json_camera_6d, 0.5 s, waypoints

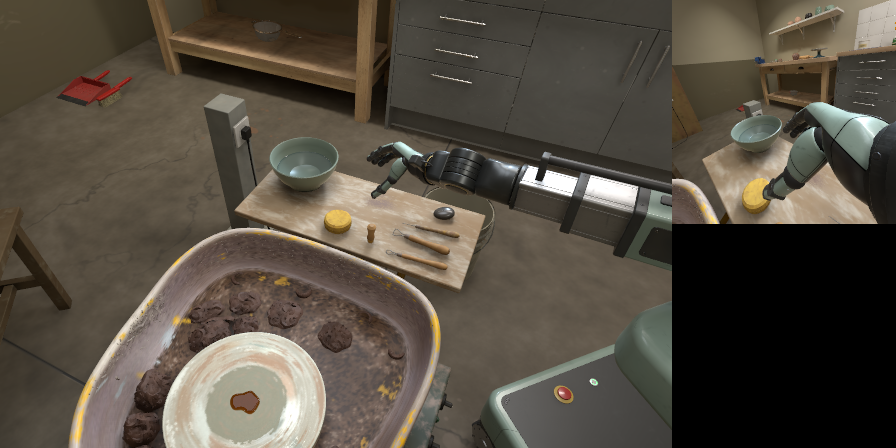R 87 -110 1008, -67 42 61, -1 -83 56, 86, tips 15 -4 124, 21 97 126, 4 98 125, -12 98 122. Camera 794, 0 -71 -70
{"arm": {"position": [0.087, -0.110, 1.008], "rotation": [-0.739, -0.368, -0.565, -0.012, -0.831, 0.557], "gripper": 0.086, "thumb": [0.015, -0.004, 0.124], "index": [0.021, 0.097, 0.126], "middle": [0.004, 0.098, 0.125], "ring": [-0.012, 0.098, 0.122]}}

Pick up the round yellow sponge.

{"arm": {"position": [0.087, -0.077, 1.041], "rotation": [-0.739, -0.368, -0.565, -0.012, -0.831, 0.557], "gripper": 0.086, "thumb": [0.015, -0.004, 0.124], "index": [0.021, 0.097, 0.126], "middle": [0.004, 0.098, 0.125], "ring": [-0.012, 0.098, 0.122]}}
